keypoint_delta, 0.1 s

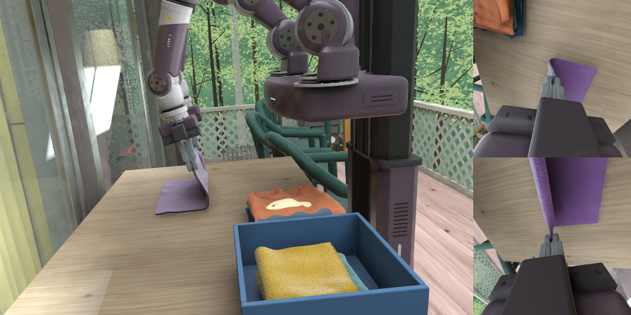R -152 252 1129, 21 98 2, -98 21 -8, 4. L -134 252 905, 22 98 1, -97 22 -8, 4. Base. Camera 373, -2 26 97, 100 8 0

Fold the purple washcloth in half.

R484509499500500499509499500 L484510498510497502501499501 B500500500
